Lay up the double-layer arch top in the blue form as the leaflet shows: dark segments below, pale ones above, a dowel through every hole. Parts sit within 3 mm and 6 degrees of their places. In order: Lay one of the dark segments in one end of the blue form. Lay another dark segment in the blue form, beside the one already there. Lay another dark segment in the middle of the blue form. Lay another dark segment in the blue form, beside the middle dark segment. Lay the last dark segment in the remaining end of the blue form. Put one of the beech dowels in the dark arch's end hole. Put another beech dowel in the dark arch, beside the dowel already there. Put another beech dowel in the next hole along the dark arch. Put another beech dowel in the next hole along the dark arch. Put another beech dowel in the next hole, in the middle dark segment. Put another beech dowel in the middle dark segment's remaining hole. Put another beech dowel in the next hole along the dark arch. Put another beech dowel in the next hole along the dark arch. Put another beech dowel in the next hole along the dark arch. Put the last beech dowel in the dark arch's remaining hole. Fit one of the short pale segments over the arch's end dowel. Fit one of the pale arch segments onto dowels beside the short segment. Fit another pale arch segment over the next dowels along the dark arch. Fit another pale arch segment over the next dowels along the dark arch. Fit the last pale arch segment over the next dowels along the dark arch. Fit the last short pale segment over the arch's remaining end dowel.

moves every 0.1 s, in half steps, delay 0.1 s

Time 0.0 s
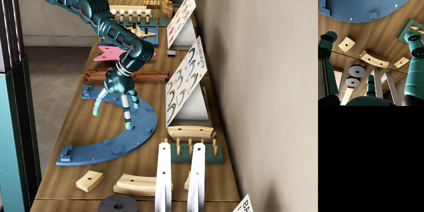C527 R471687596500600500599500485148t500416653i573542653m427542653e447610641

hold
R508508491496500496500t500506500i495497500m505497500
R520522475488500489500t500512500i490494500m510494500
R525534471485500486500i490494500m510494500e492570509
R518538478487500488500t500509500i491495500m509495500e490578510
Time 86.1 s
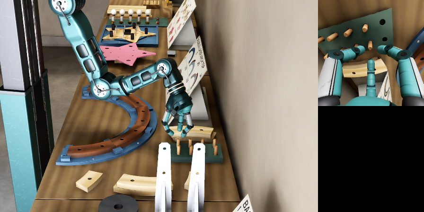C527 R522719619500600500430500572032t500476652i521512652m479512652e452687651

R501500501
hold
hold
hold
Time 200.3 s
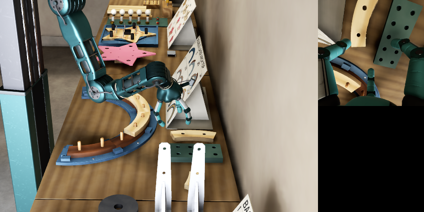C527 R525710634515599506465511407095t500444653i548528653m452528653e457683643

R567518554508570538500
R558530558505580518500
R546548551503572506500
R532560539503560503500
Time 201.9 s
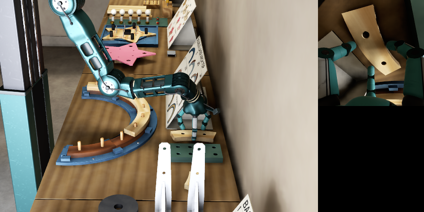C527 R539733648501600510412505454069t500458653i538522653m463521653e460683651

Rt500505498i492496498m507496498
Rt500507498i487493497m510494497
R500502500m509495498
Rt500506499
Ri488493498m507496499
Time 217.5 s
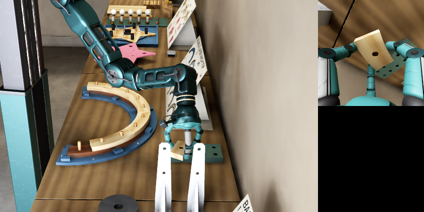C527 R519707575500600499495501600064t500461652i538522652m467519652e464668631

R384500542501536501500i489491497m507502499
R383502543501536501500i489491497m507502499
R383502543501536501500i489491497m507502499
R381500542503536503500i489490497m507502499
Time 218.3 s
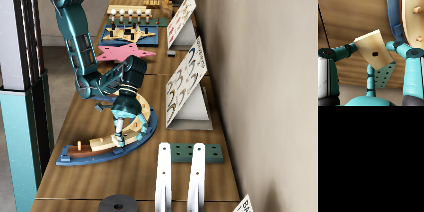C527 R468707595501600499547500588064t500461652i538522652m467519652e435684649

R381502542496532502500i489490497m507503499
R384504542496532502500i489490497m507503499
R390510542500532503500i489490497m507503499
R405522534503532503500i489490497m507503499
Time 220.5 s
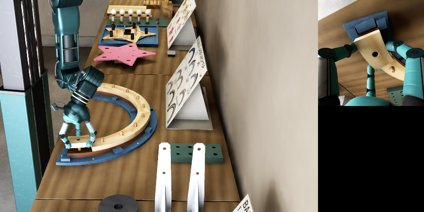C527 R432722607500600500579500562064t500461652i538522652m466519651e415685672

R500510500i489489497m507503499
R500512500i490489497m507503499
R501512501i490490497m507503499
R501512501i490490497m506503499
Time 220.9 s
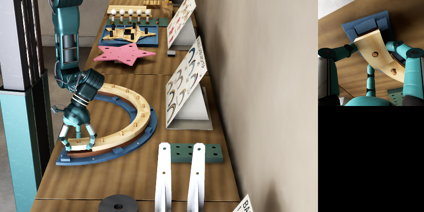C527 R432724607500600500579500562064t500461652i538522652m467519652e415685673

R500512500i490489497m506503499
R500512500i490489497m506503499
R500508500i490489497m506503499
R500504500i490489497m506503499
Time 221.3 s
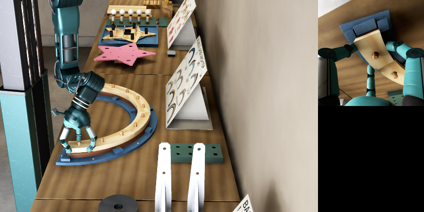C527 R433727607500600500579500562064t500461652i538522652m467519652e414685673

Ri490490497m506503499
Ri490490497m507503499
Ri490490497m507503499
Rt500502500i494494499m504501500
R500502500t500501500i499499500m501500500
Rt500499500i501500500m499501500
R500502500t500498500i501501500m498501500
R500500500t500497500i501501500m497501500
R500496500t500497500i502501500m497502500
R500484500t500491500i507504500m492505500
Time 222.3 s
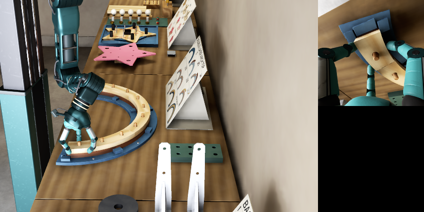C527 R433727607500600500579500562070t500458652i540523652m464521652e415685673

R500468500t500486501i511506501m487507501
R499450499t500482501i515508501m484509501
R497432494t500481500i516509500m483510500
R488420483t500484500i513508500m486508500
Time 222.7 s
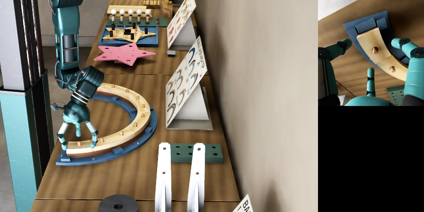C527 R432717607500600500579500562105t500440653i554531653m449530653e416686670

R471418464497500500500i507504500
R454428446i502501500
R443452438500500500500m498501500
R439474440503500500500
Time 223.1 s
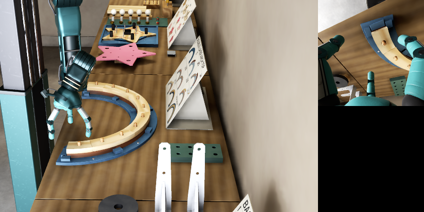C527 R424703597500600499579500562124t500430653i561535653m440535653e422686658

R440490447
R451500459
R465508473
R480510484
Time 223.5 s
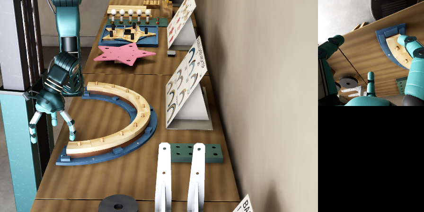C527 R413702588501600500578499562124t500430653i561535653m439535653e422686651

hold
R499504499
hold
hold
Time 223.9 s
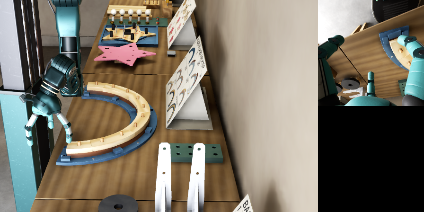C527 R412703587500600500578500562124t500430653i561535653m439535653e422686651

hold
hold
hold
hold
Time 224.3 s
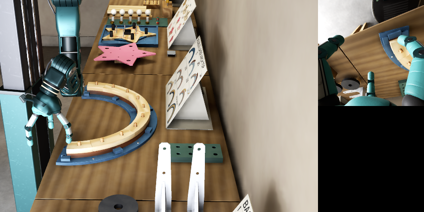C527 R412703587500600500579500562124t500430653i561535653m439535653e422686651

hold
hold
hold
hold
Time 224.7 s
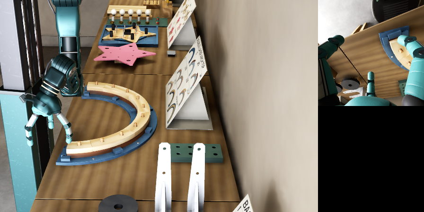C527 R412703587500600500579500562124t500430653i561535653m439535653e422686651

done
